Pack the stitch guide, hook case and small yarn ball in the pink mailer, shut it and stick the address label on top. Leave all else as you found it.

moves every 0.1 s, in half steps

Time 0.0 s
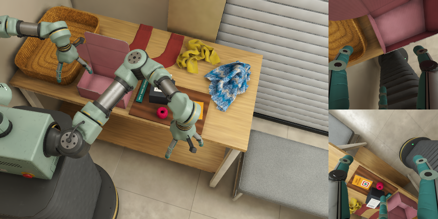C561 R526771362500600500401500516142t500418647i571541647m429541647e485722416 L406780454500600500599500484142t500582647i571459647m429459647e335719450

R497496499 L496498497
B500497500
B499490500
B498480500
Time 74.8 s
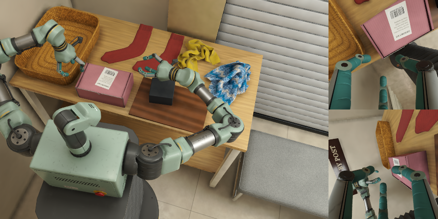C561 R488780460417527548486574435047t500468647i527516647m473516647e575764372 L406780455512599501596489476065t500540647i535480646m465480646e337732422

R500498496
hold
hold
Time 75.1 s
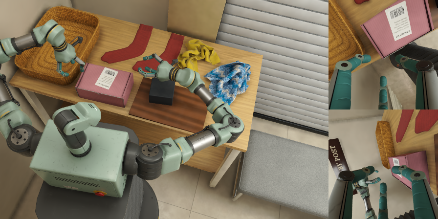C561 R488780460417527548486574435047t500468647i527516647m473516647e575764372 L406780455512599501596489476065t500540647i535480646m465480646e337732422

R498496496
hold
hold
hold
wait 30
done
